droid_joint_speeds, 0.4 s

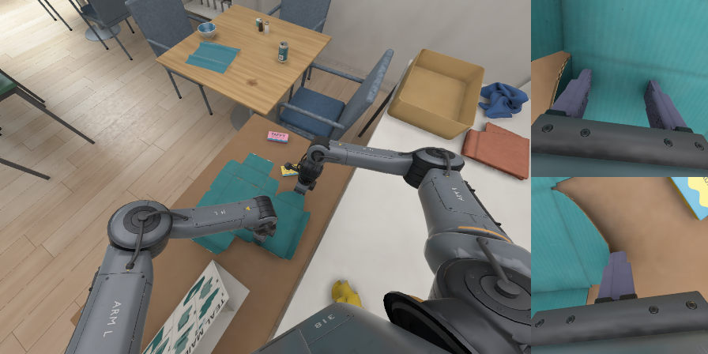R joints 51 53 -77 98 -73 -21 -89, 404 -286 40, -4 6 -100, 61 -79 -7, 0. L joints 77 -8 -123 89 -58 -12 45, 315 -65 15, 0 0 -100, 61 -79 0, 70. Torso joints 478. Base. Camera 215 -26 809, 38 -18 -91, -42 -91 0

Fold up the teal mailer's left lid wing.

[0.12, 0.04, -0.07, 0.05, -0.02, 0.32, 0.06, 1.00, 0.00, 0.00, 0.00, 0.00, 0.00, 0.00, 0.00, 0.26, 0.002, 0.000, 0.000, 0.000]
